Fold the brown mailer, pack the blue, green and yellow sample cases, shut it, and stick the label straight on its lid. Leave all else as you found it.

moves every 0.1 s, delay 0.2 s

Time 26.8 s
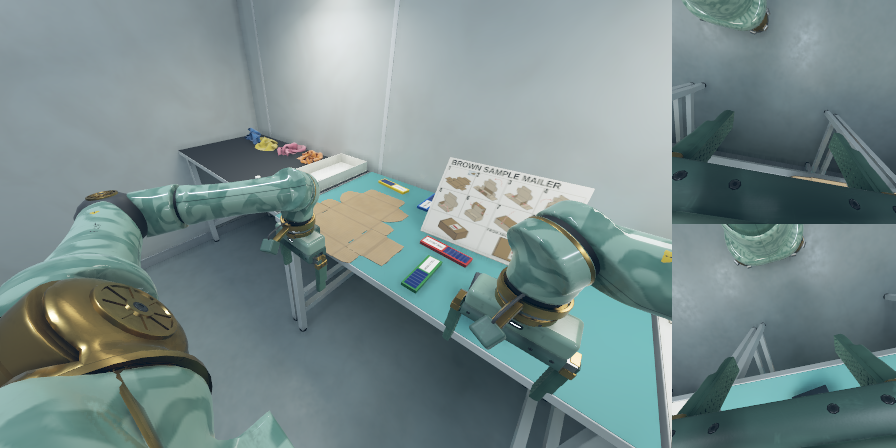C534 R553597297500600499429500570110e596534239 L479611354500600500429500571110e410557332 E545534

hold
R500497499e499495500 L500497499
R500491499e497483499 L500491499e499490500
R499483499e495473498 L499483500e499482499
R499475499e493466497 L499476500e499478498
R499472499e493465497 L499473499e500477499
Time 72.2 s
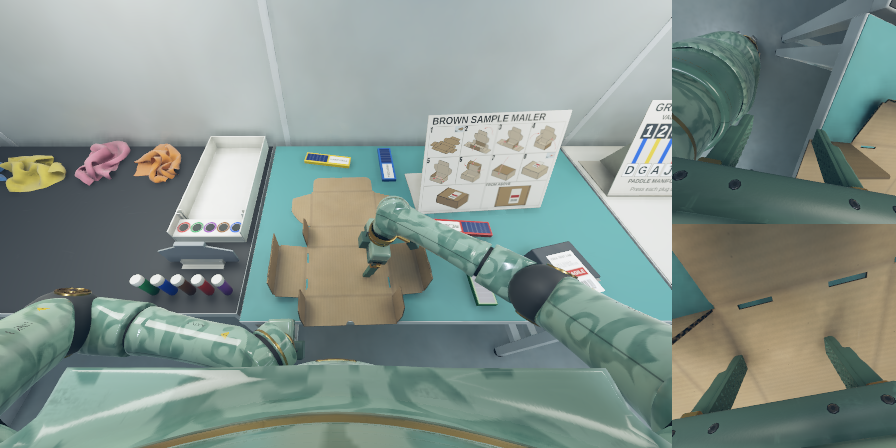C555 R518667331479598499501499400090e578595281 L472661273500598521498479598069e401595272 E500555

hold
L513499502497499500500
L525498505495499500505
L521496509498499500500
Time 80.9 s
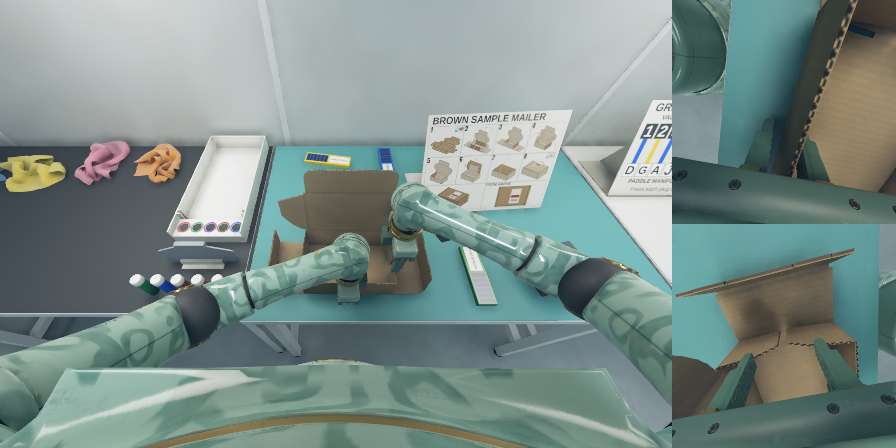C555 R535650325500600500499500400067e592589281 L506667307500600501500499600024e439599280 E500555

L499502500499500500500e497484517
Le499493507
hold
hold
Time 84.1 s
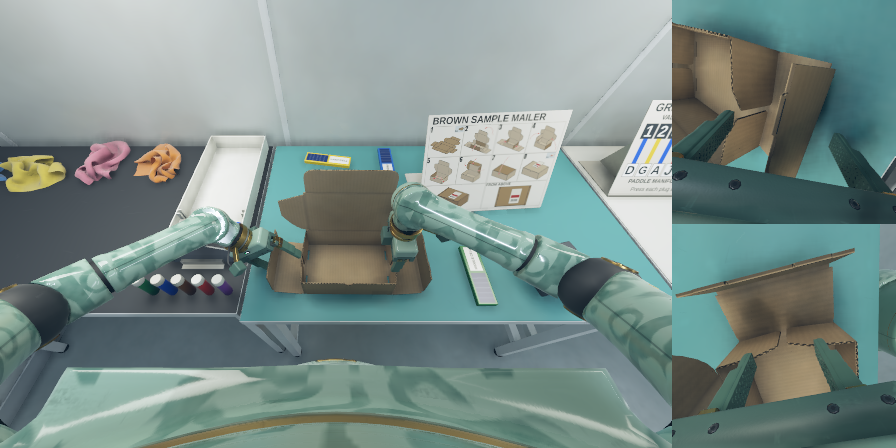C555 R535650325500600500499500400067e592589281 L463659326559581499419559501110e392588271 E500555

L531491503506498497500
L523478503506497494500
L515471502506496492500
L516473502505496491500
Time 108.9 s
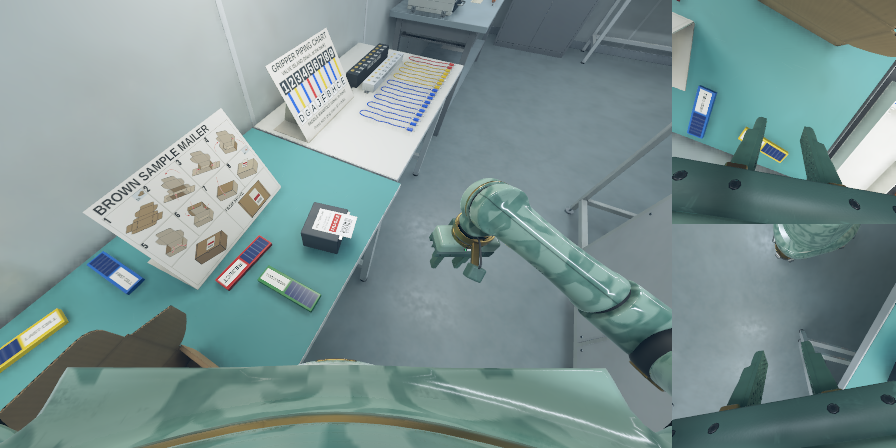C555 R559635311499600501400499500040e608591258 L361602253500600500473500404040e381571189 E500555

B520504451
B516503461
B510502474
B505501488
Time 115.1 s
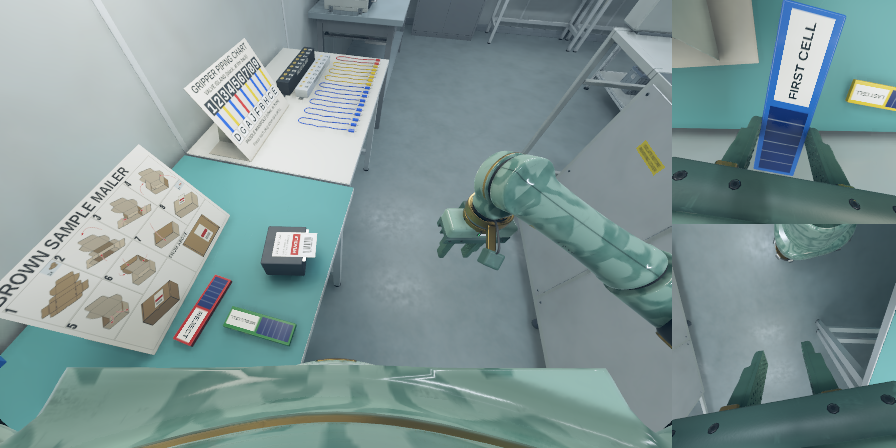C555 R558619311500600501400500499040e613581266 L327619268499600501445500416051e373578214 E500555

L531458511499533499500
L538467513499533499500
L545478516499533500500
L551486518499533499500
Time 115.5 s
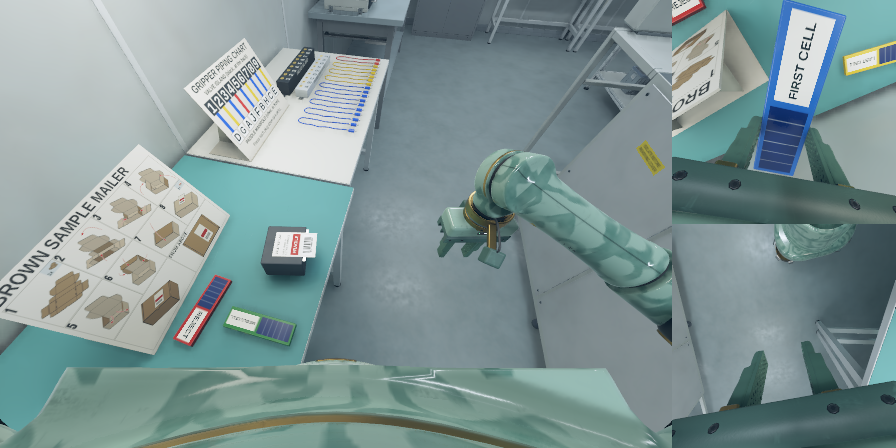C555 R558619311500600501400500499040e613581266 L340598273499600500411500455051e367566211 E500555

L555493519499533499500e493486506
L559498520499533499500e493488511
L560500521500532499500e493491518
L560499521500532499500
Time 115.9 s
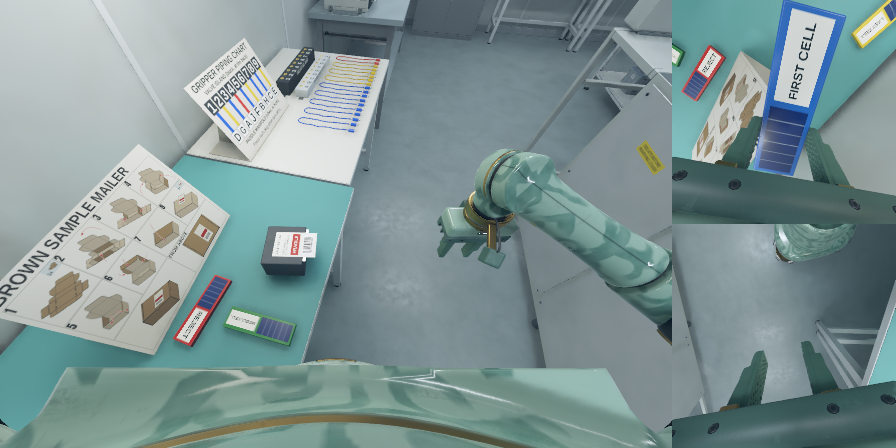C555 R558619311500600501400500499040e613581266 L359594280499600500400499496051e365560213 E500555

L560498521500533499500
L559496521500533499500
L559493521500532499500
L559491520500532499500
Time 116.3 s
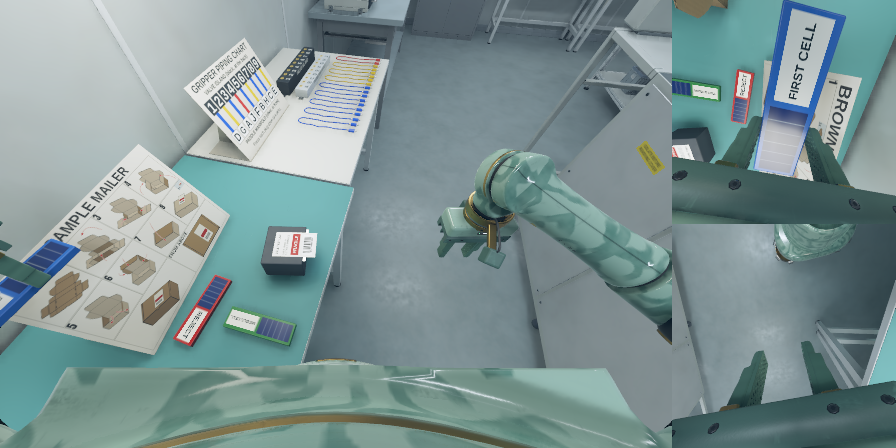C555 R558619311500600501400500499040e613581266 L384593290499600500409499541051e361553226 E500555

L558488520500532499500
L557486520500532499500
L558486520500533498500
L559485521500533498500
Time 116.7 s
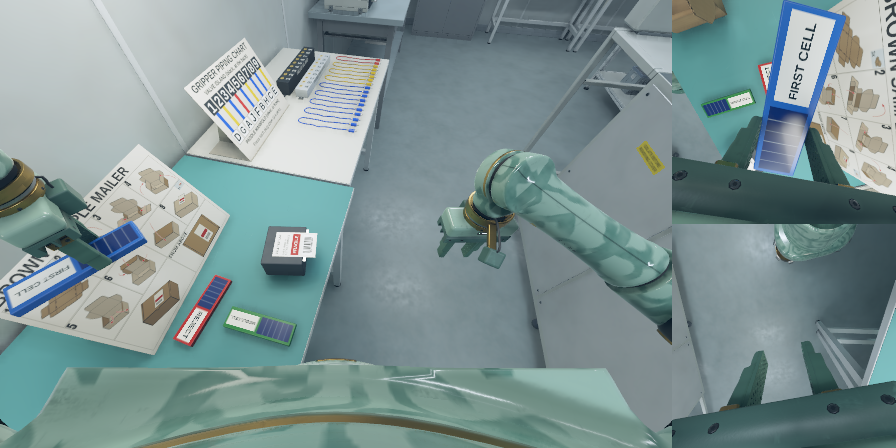C555 R558619311500600501400500499040e613581266 L408589299498600499437500578051e362524249 E500555

L559485521500533498500
L555486519500531498500e538474546
L536491511500519498500e523489527
L514496504501507498500
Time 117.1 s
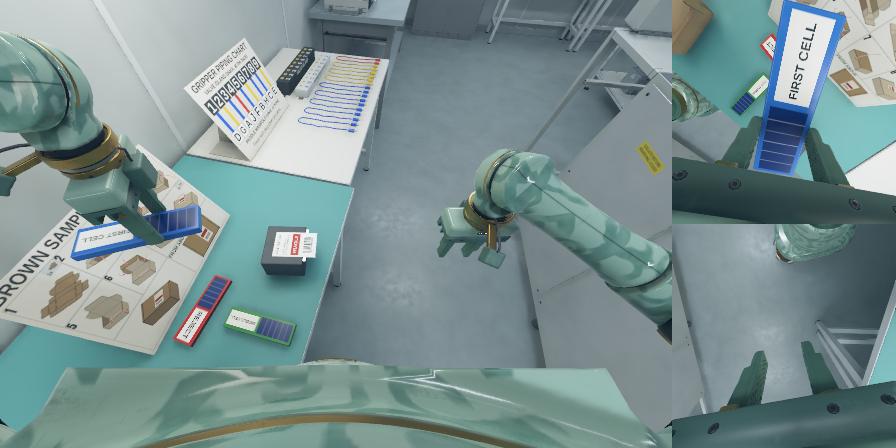C555 R558619311500600501400500499040e613581266 L434582309499600499485500599051e378505271 E500555

hold
hold
hold
R501500500
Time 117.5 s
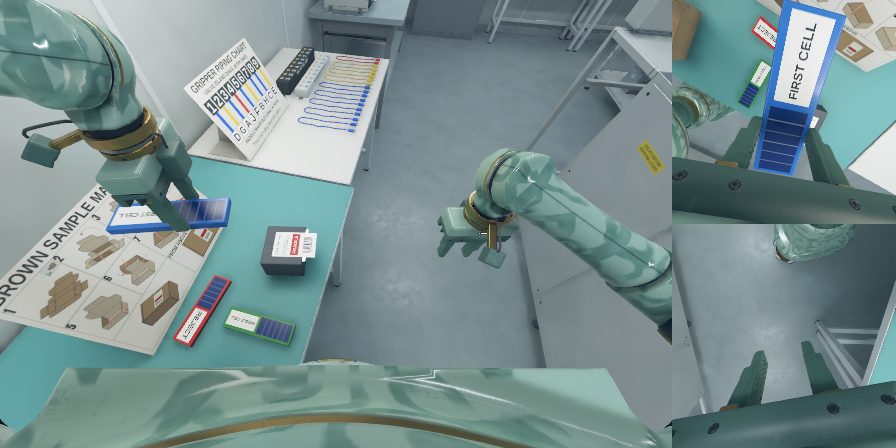C555 R559619311500600501400500499040e614581266 L438581310501600500491500600051e380505274 E500555

L502499500
R500499499
hold
hold
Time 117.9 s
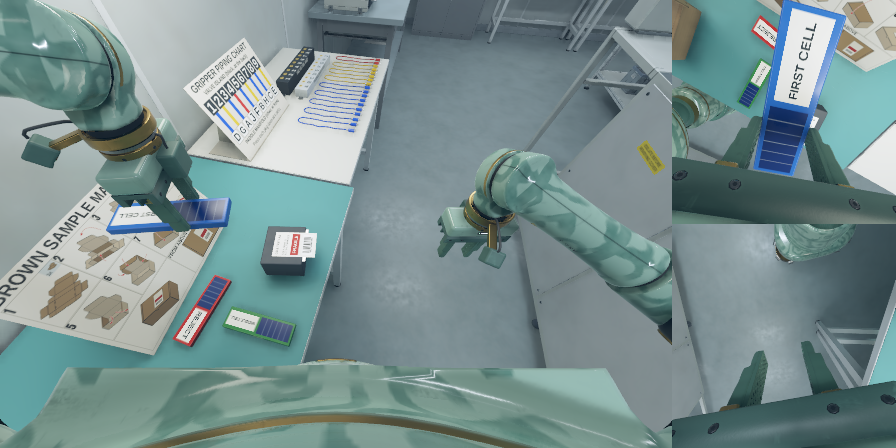C555 R558619311500600500400500499040e613581266 L438581310501600500491500600051e380505274 E500555

hold
B500500502
B499498509
B498496519
B498494530
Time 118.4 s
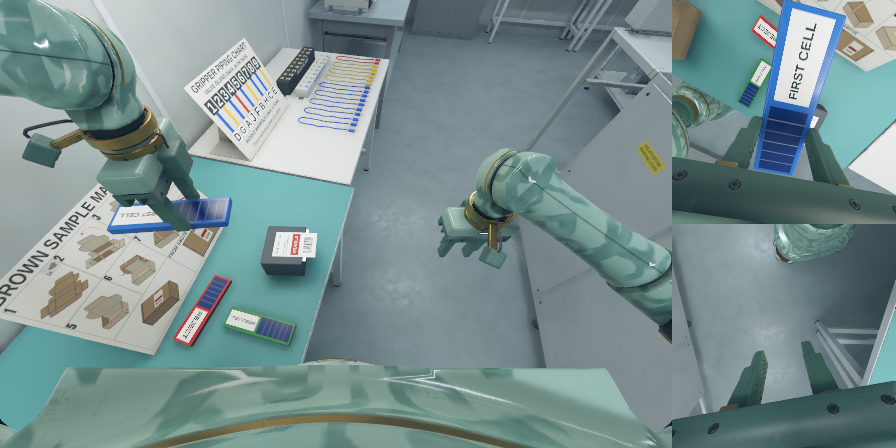C555 R558619311500600501400500499040e613581266 L438581310501600500491500600051e380505273 E500555

B497492540
B496490550
B495488559
B495487566
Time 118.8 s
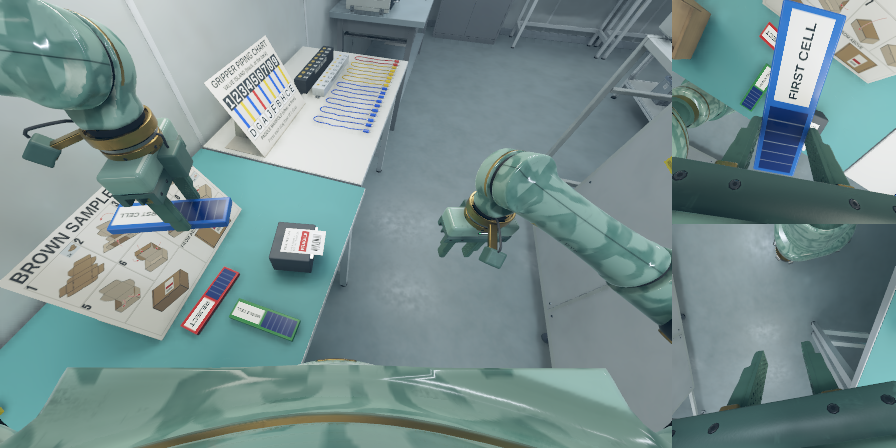C555 R558619311500600500400500499040e613581268 L438581310501600500491500600051e379505271 E500555

B495486572
B494485576
B494484580
B494483582
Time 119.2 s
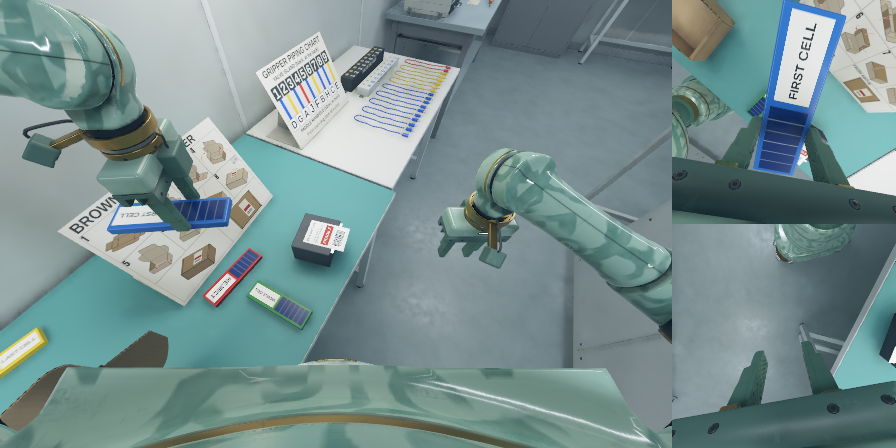C555 R559619311500600500400500499040e613581269 L438581310501600500491500600051e379505270 E500555

L501499499500500501500 B494483582
R501500500 B493483581
B494484579
B495485574
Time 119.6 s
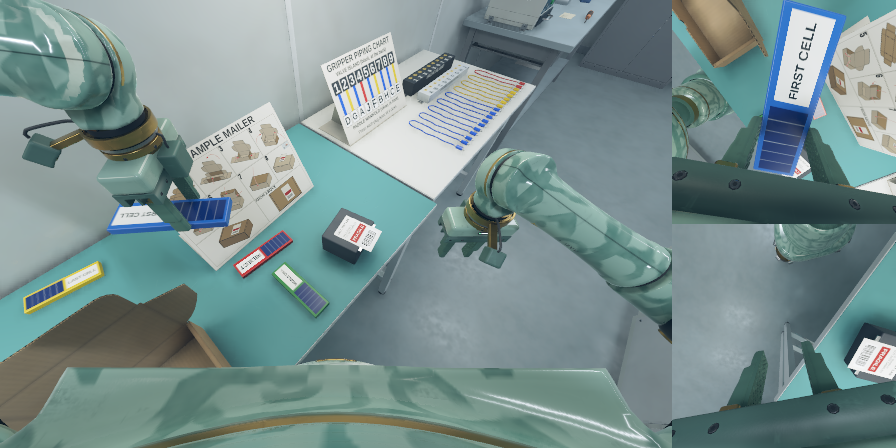C555 R559619311500600500400500499040e613581269 L438581310500600500491500600051e380504270 E500555

B495486569
B495488563
B495489556
B496491546
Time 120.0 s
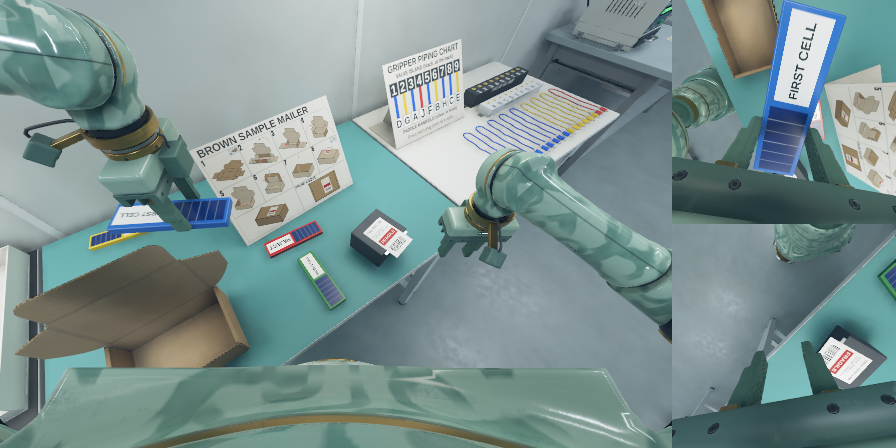C555 R559619311500600500400500499040e613581268 L438581310500600500491500600051e380504271 E500555

B497493537
B498495527
B499497516
B500498507
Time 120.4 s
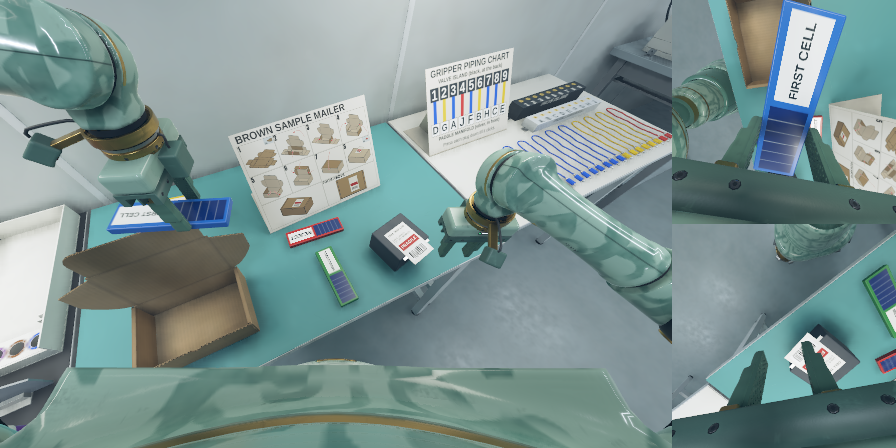C555 R559619311500600501400500499040e613581266 L438581310500600500491500600051e380504273 E500555

B500499507
B501499515
B503499526
L499500500 B504498537
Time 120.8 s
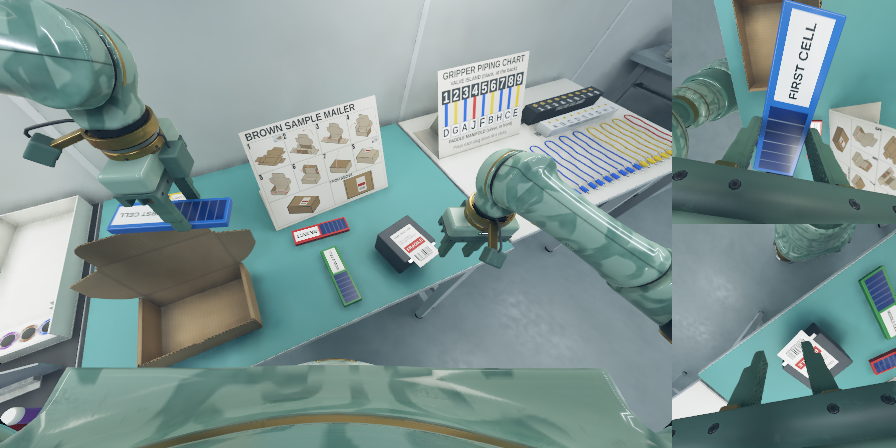C555 R559619311500600501400500499040e613581267 L438581310500600500491500600051e380504273 E500555

B505497546
B506497555
B507497562
B508496569
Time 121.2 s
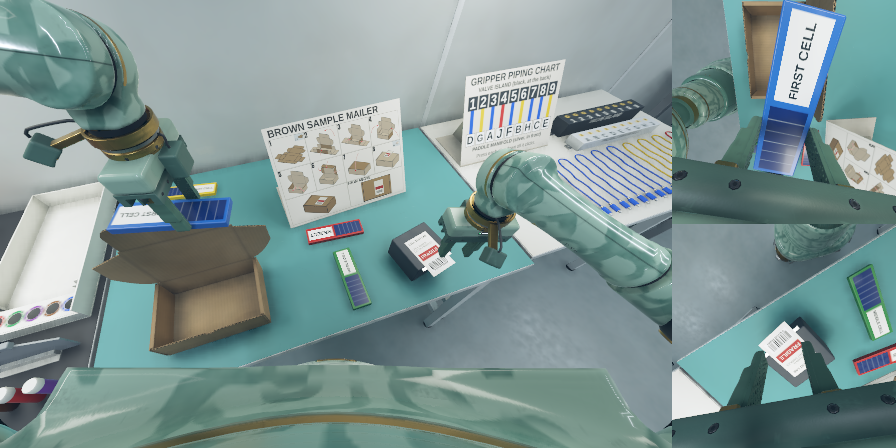C555 R559619311500600501400500499040e613581268 L438581310500600500491500600051e379504272 E500555

B509496575
B509496579
B509496581
B509496583
